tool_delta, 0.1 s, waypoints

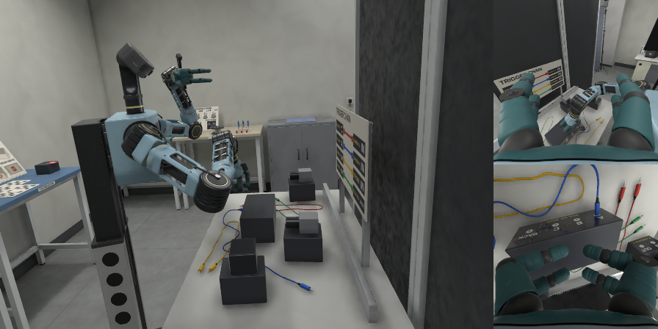R -46 426 1182, 25 95 18, 24 -24 94, 16, tips 19 -16 109, 19 16 109, -19 16 109, -19 -16 109. L -206 -12 1308, 57 7 -82, -82 4 -57, 112, tips 19 66 131, 19 -66 131, -19 -66 131, -19 66 131. Base. Camera 1434, -2 26 97, 100 8 0

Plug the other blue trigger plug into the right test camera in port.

R435427476497479511501t500500499i500500500m500501500r500499500 L500500499500500500500 B500500500
